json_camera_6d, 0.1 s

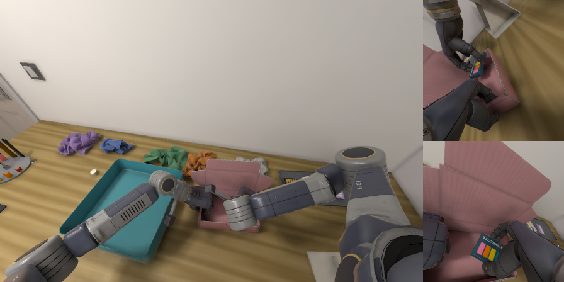R 98 240 637, -9 69 72, 53 -58 62, 51, tips 15 13 124, 23 79 125, 6 79 125, -10 42 56, -22 41 51. L -35 272 680, 0 65 76, -100 1 -1, 5, tips 12 -34 123, 23 -53 125, 7 -55 125, -10 -43 56, -22 -42 51. Base. Head -10 43. Camera 698, 0 -72 -69
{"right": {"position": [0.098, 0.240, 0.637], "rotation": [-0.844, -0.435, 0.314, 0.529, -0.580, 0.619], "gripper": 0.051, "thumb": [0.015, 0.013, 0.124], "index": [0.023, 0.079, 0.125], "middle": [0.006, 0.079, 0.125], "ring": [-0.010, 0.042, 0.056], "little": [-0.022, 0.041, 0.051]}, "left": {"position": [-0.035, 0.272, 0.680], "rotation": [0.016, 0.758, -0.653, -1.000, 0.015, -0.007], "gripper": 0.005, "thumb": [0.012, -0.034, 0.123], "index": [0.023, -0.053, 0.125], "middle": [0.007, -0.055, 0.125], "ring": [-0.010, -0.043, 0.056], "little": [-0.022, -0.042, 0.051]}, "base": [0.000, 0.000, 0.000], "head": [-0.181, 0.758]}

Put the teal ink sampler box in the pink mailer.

{"right": {"position": [0.086, 0.261, 0.661], "rotation": [-0.842, -0.487, 0.234, 0.514, -0.588, 0.624], "gripper": 0.036, "thumb": [0.015, 0.024, 0.123], "index": [0.023, 0.074, 0.125], "middle": [0.006, 0.072, 0.124], "ring": [-0.011, 0.042, 0.057], "little": [-0.021, 0.041, 0.051]}, "left": {"position": [-0.035, 0.272, 0.680], "rotation": [0.016, 0.758, -0.653, -1.000, 0.014, -0.008], "gripper": 0.000, "thumb": [0.014, -0.043, 0.120], "index": [0.022, -0.049, 0.123], "middle": [0.006, -0.048, 0.122], "ring": [-0.011, -0.043, 0.056], "little": [-0.022, -0.042, 0.051]}, "base": [0.000, 0.000, 0.000], "head": [-0.182, 0.758]}
